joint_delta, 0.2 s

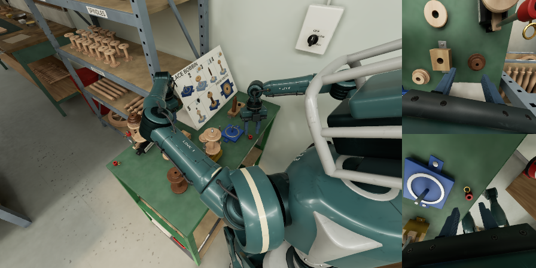R joints 100 6 -112 73 -60 80 -116, 457 6 58, -25 2 -97, -9 -100 0, 42. L joints 105 36 -122 50 -67 83 129, 597 377 102, -2 2 -100, 86 50 -1, 56. Torso joints 365. Base. Camera -86 329 711, 66 -10 -74, -19 -98 -4

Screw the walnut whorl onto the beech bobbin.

R500500500501500500500500 L450469508399520484548500 B500500500
